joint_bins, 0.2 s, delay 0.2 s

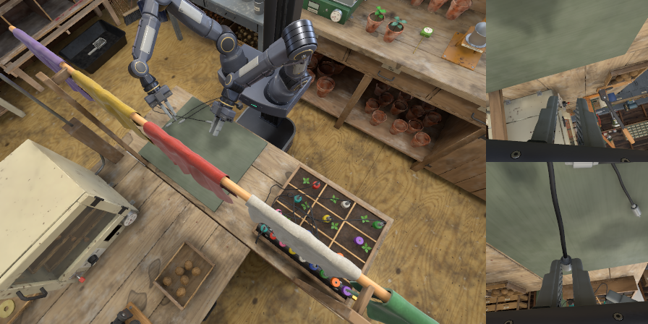R joints 32 33 38 90 0 54 -78, 526 -154 153, 15 63 -77, -97 23 0, 11. L joints -21 27 16 127 68 -50 -79, 486 63 153, 83 3 -56, 18 93 31, 19. Torso joints 507. Base. Camera 785 496 1018, -28 -26 -92, -59 81 -5

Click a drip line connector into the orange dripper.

116 145 115 114 122 109 146 0 128 128 128 128 128 128 128 45 128 128 128 128
